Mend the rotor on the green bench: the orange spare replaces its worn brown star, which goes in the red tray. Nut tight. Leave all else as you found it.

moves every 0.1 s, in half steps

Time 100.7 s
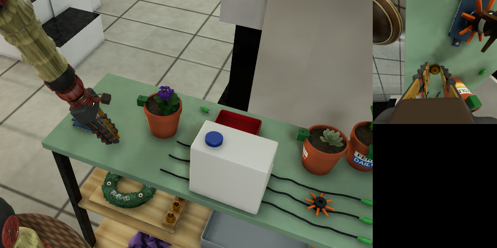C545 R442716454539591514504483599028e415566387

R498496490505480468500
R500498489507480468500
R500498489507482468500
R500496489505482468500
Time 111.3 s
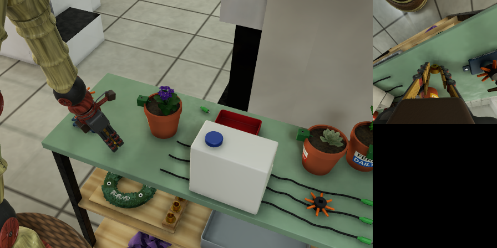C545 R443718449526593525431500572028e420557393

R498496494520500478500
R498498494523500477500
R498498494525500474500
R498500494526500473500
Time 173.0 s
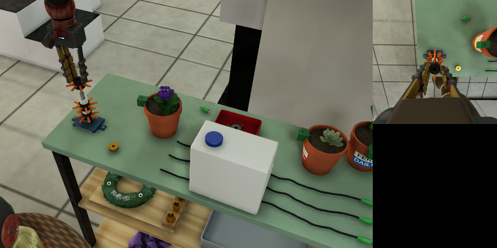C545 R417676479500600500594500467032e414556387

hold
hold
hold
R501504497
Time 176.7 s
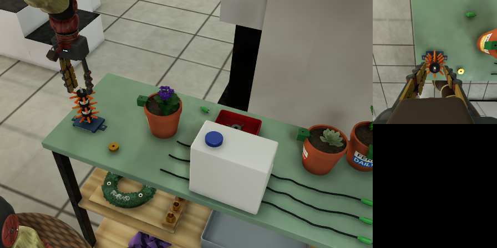C545 R417686479500600500594500467050e414559391

R505454492
R526460467
R546472441
R556484424
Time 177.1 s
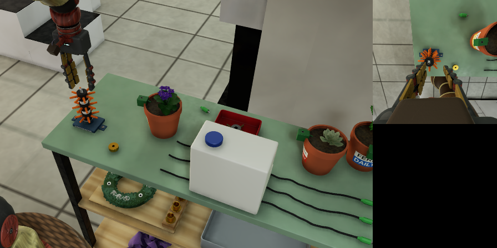C545 R422679473500600500594500467050e416554384

R559492421
R559498423500500500500
R556506426
R552526432
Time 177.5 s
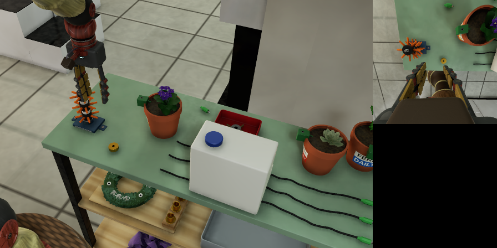C545 R435679457500600501594501467050e421549373

R543550442
R527572463
R513584483
R504590492
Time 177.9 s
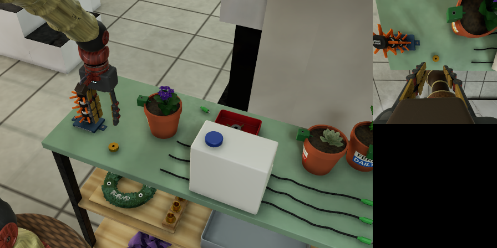C545 R442694449500600500594500467050e425553376

R501586496
R499572496
R499554496
R501532496
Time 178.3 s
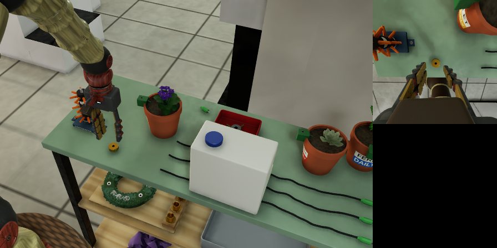C545 R442711449500600500594500467050e427560385

R501514496
R501504497
hold
hold
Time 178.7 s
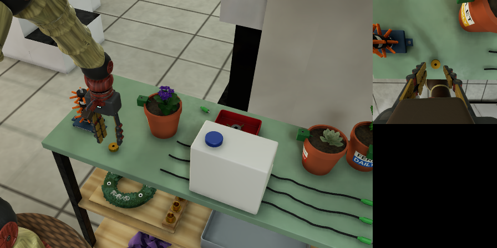C545 R442713449500600500594500467050e427562386

R500500500
R502512499
R506526498
R506530498
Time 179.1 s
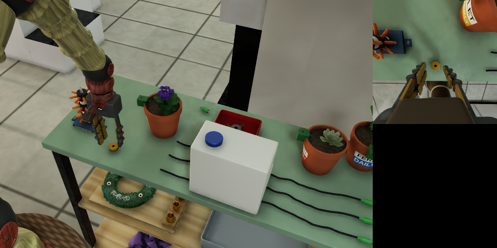C545 R442717449500600500594500467050e428564388

R503528497
R501518497
R501510496
R501504496
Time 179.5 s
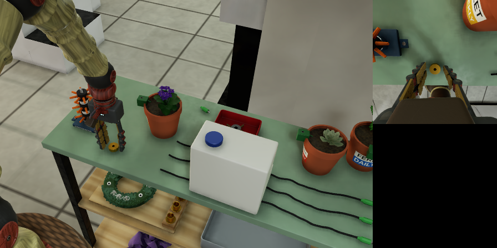C545 R443722449500600500594500467050e429567391

R501502497
hold
hold
hold
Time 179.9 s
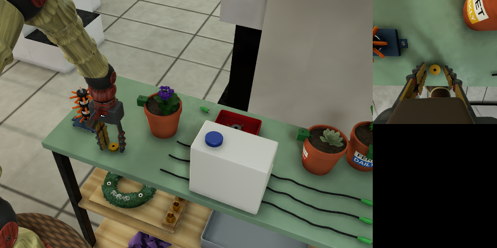C545 R443722449500600500594500467050e429567391

hold
R501496496500500500460
R501496497500500500460
R501496497500500500460
hold
R499498498500500500460
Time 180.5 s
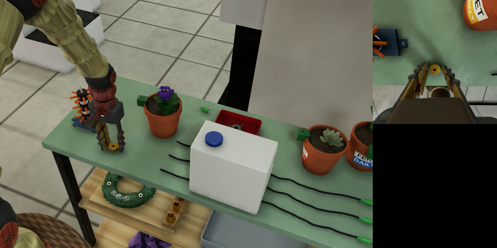C545 R443722449500600500594500467040e429567391

R499496498500500500460
hold
R501496497
hold
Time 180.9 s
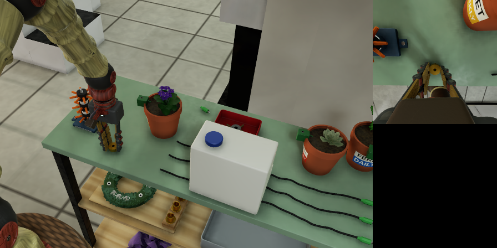C545 R443722449500600500594500467029e429567392

hold
R501484497
R501460497
R501434497501498502500
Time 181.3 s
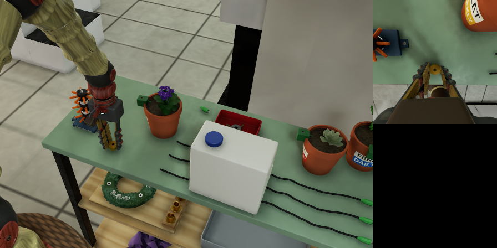C545 R443719449500600500594500467028e428565389

R501414496501494502500
R501406497500486500500
R500410500500474500500
R499418498498466501500
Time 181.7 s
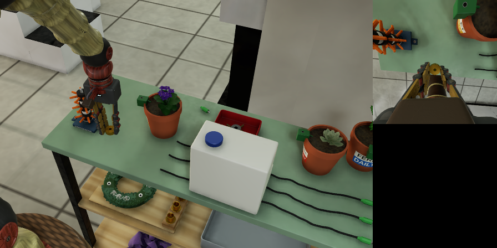C545 R443700449500600501597500478028e426555379

R502418499498464501500
R499422503500464500500
R494428506500464500500
R487438516500464500500
